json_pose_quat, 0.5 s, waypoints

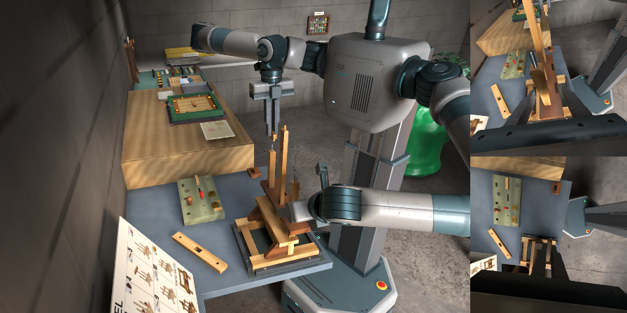R 434 -64 315, 0 6 -100, -93 36 2, 11. L 544 160 191, -26 -71 -66, -94 35 0, 70. Base. Camera 1054 623 759, -49 -71 -50, -81 58 -3
{"right": {"position": [0.434, -0.064, 0.315], "rotation": [0.016, -0.567, 0.823, 0.023], "gripper": 0.011}, "left": {"position": [0.544, 0.160, 0.191], "rotation": [0.340, 0.520, -0.747, 0.237], "gripper": 0.070}, "base": [0.000, 0.000, 0.000]}

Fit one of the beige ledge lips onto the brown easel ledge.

{"right": {"position": [0.446, 0.042, 0.308], "rotation": [-0.001, -0.576, 0.818, 0.001], "gripper": 0.000}, "left": {"position": [0.544, 0.161, 0.191], "rotation": [0.341, 0.520, -0.746, 0.238]}}
